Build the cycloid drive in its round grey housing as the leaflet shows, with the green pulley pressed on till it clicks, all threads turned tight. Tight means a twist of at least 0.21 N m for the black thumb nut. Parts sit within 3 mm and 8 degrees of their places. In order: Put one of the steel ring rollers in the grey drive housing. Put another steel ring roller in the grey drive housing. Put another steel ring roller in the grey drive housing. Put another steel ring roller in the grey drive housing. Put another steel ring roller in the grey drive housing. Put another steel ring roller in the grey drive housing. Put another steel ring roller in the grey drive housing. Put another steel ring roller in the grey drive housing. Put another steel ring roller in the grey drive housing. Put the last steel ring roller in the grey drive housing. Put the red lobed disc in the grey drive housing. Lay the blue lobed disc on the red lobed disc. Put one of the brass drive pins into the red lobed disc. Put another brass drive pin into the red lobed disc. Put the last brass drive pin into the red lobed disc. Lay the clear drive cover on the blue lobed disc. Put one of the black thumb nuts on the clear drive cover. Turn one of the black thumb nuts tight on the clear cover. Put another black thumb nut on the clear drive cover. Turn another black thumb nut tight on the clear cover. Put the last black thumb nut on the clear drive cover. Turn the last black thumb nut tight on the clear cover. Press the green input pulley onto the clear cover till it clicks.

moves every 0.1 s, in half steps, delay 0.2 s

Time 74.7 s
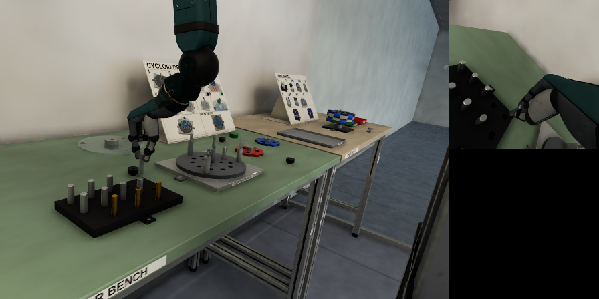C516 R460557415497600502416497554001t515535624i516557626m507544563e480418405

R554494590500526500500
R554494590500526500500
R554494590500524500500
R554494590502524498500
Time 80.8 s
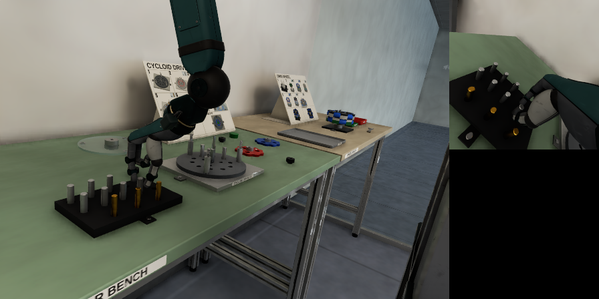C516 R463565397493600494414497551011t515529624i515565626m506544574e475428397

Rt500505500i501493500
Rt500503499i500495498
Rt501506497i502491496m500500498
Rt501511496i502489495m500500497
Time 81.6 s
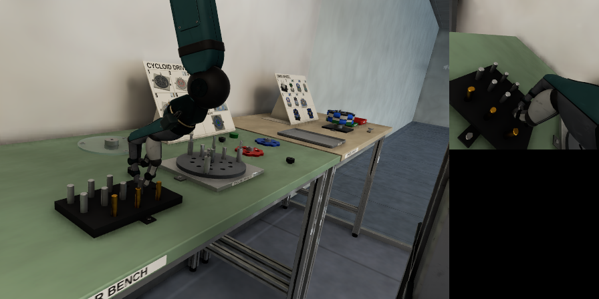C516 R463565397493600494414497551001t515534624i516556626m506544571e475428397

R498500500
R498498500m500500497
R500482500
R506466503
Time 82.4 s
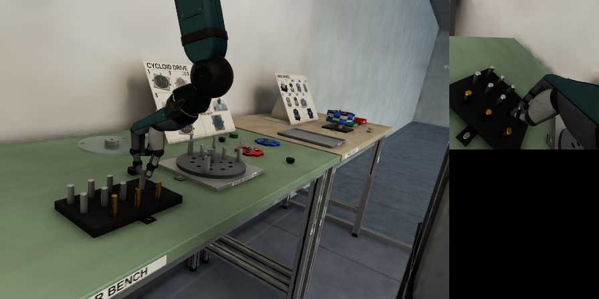C516 R465559398493600494415497553001t515534624i516556626m506544565e476422399

R592480563500534500500
R589484569500536500500
R582488576500538500500
R578492581500536500500
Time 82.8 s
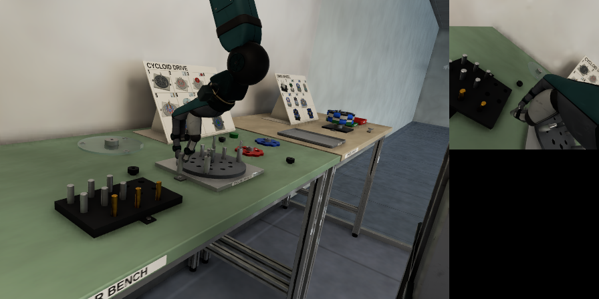C516 R483552410491600496429497571001t516534624i516556626m506544564e486419414

R568500590500536498500
R559506599500534498500
R548512606502530498500
R540518606502524500500
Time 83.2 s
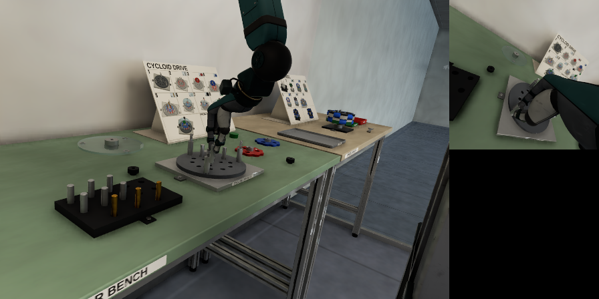C516 R499551427490600498451497587001t516534624i516556626m506544564e503417430

R534520606500522500500
R531520599500518500500
R523522570502512498500
R513522536
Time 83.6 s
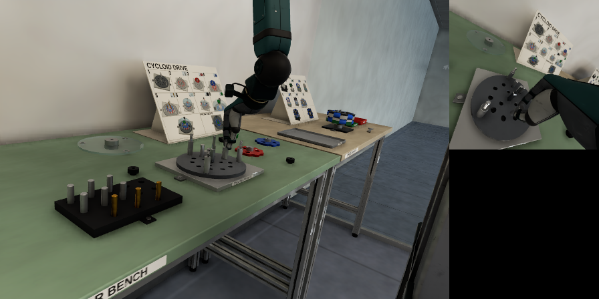C516 R507554449490600500469497595001t516534624i516556626m506544564e517417439

R506514513500502500500
hold
R502500500
hold
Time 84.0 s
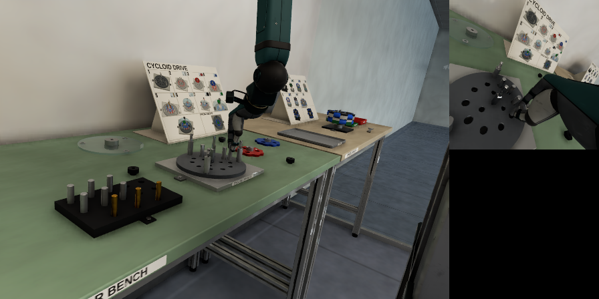C516 R510559459491600501474497597001t516534624i516556626m506544564e522420441

hold
R500500500
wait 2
R502506500500500500500
R504512501
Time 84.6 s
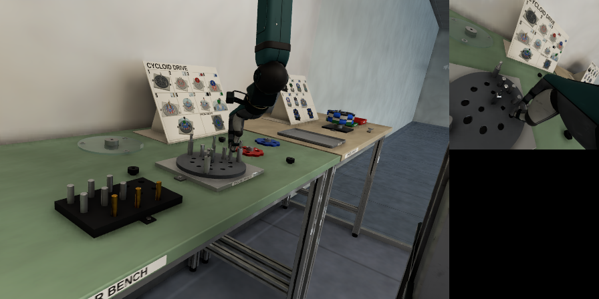C516 R510559459491600501475497597001t516534624i516556626m506544564e522420441

R502512500
R500512500
R500510500
R500508502
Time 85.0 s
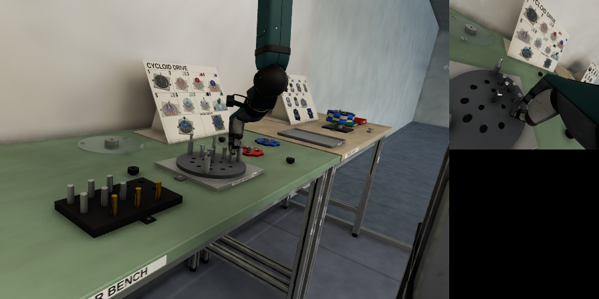C516 R510561459491600501475497597001t516534624i516556626m506544564e523422441

R500506502
hold
hold
hold
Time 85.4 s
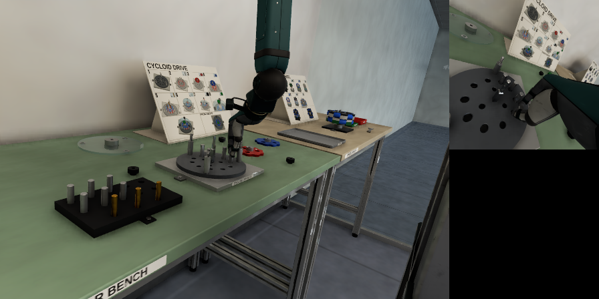C516 R510563459491600501475497597001t516534624i516556626m506544564e523424441

R500498500t500505498i501495498
Rt500501500i500499500
R500496500t500498500i500502500
R500494500i500501500
R500484500t500497500i499503500
R499470496t500495500i499507500m500500502
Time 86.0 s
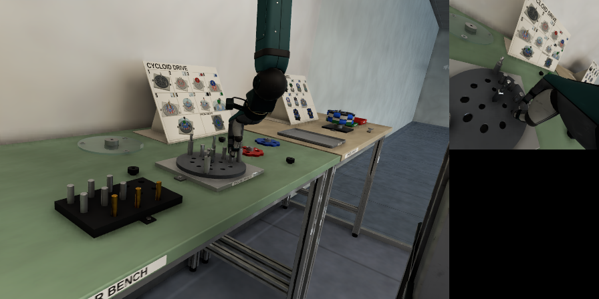C516 R510562459491600501475497597003t516533624i516558626m506544564e522424441

R489454474502492498500t500496500m500499505
R477448448503482496500t500499500m500499504
R466460427503474494500m500498505
R457476413503470494500m500498504
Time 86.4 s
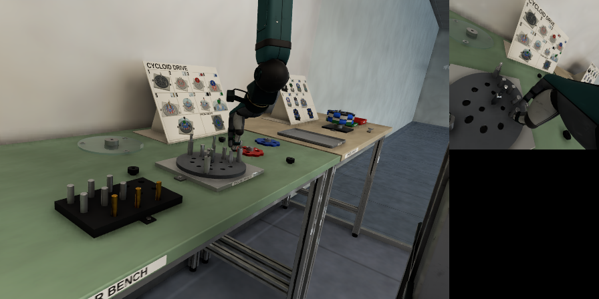C516 R509556457491600502473496596010t515529624i515563626m506544566e521418440

R453486413503466494500
R451490417503464492500m500500502
R450494420503464494500
R450496426503466496500m500501501
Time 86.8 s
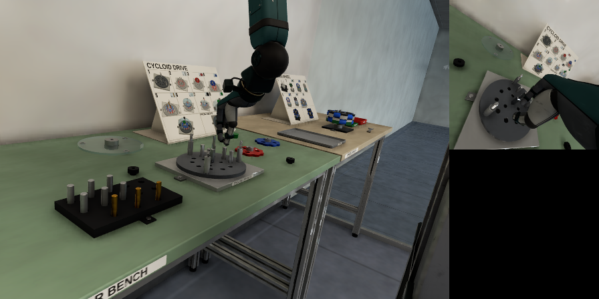C516 R502549440495600503452495588009t515529624i515565626m507541571e510413434

R449498430505466497500m500501501
R447500434505466497500m500501501
R444502438505466497500m500501501
R442504439505464497500m500501501
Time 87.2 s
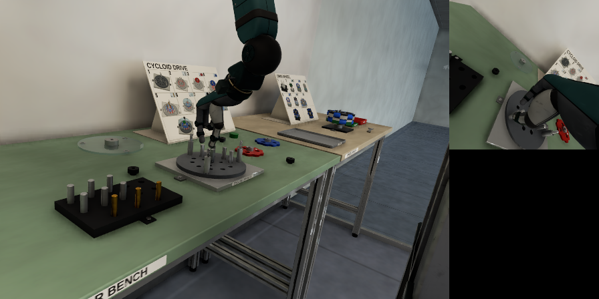C516 R492548425499600506431495572009t515529624i515565626m507542572e497413425

R437510443505466497500m500501501
R431514446505466497500
R424520451505466497500
R415524454506466497500
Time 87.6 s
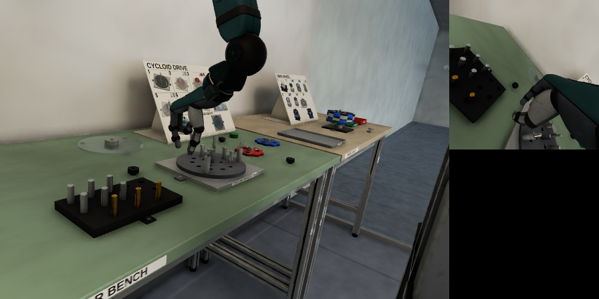C516 R480550412500600509414495552010t515529624i515565626m507543573e485414412

R410528453506466497500
R410530453506468497500
R415532458506472499500
R427534462504476499500
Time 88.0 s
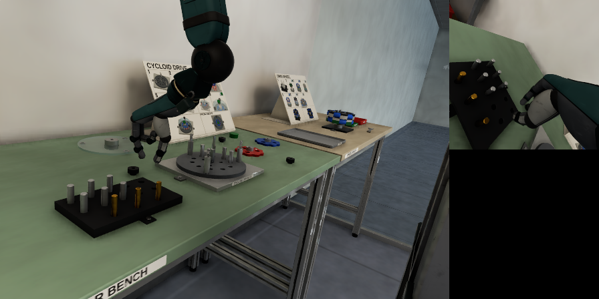C516 R462555403500599514404496528010t515529624i515565626m507543574e476417398

R457536476502486498500
R483530490
R497518495
R500506498
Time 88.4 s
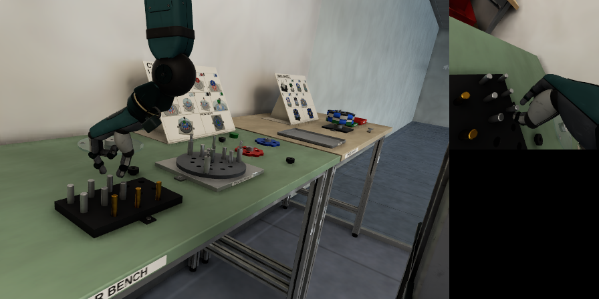C516 R448562396499598518401497511010t515529624i515565626m507544574e472423389

hold
hold
hold
Rt500504500i501493500
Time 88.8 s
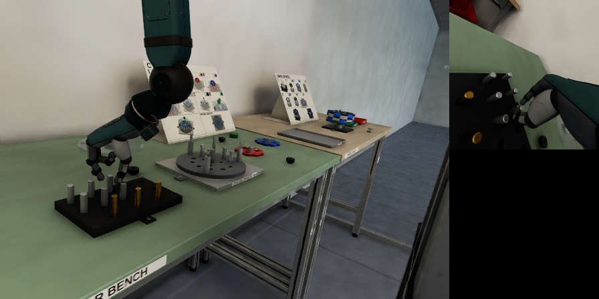C516 R447565395499598518401497511010t515529624i515565626m507544574e472425389

hold
Rt500504500i501493499
Rt500504500i501493499
hold
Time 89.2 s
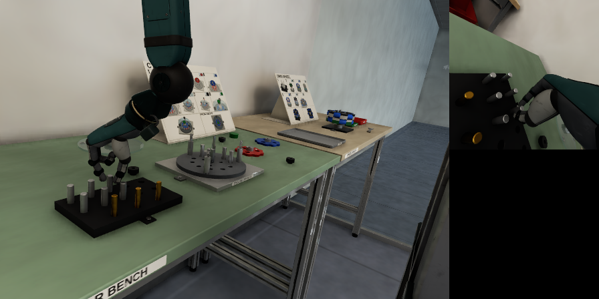C516 R447565395499598518401497511005t516532624i516561626m507544574e472425389

Rt500502499i500498499
Rt500506498i500495498m500500498
Rt500510497i501491497m500500497
Rt501510497i502491497m500500497
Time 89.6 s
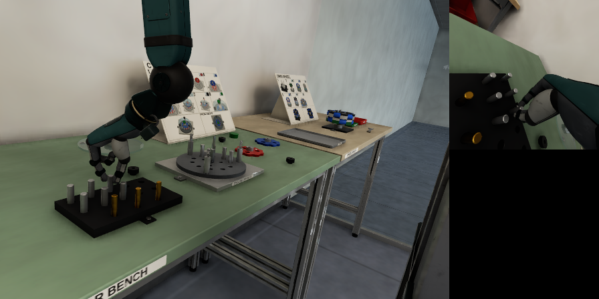C516 R447565395499598518401497511002t516533624i516557625m507544574e472425389

Rt501510497i502490497m500500497
Rm500500497
Rm500500497
Rm500500497
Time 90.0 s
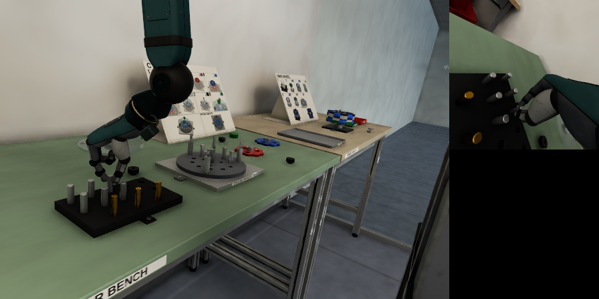C516 R447565395499598518401497511001t515535624i517557625m507544570e472425389

R502494500t501508498i501491497m500500497
R502480500t501505499i500495498m500500497
R508470513500504500500t501504499i500496499m500501498
R521466537500510500500m500501500
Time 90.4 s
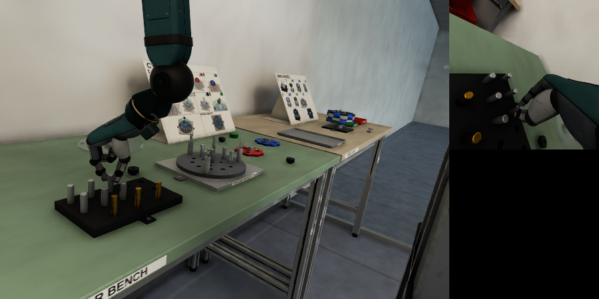C516 R447564395499598518401497511001t515534624i516556626m507544566e472425389

R534472563500518500500m500500501
R546486579500524500500
R550496588500526500500
R550498590500526500500t500506499i501494498
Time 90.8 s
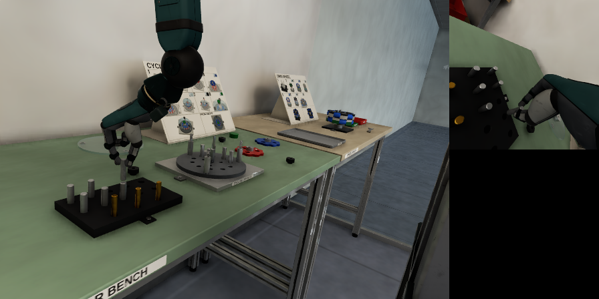C516 R452557405500598518402497520002t516534624i516557626m507544566e474418394

R550498590500526500500
R552498590502526500500t500507498i501492497m500500499
R552496592502526500500t501509497m500500498
R554496592500526500500t501510497i501491497m500501498
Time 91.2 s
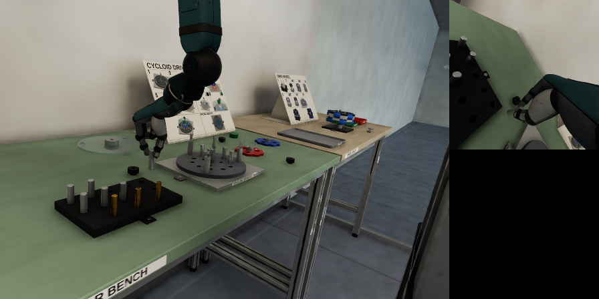C516 R463557423504598517408496539001t515534625i516557626m507544566e482418409

R554496590500526500500i502490497m500501498
R552498590500524500500
R550498588500522498500i502490496
R551496586500522498500
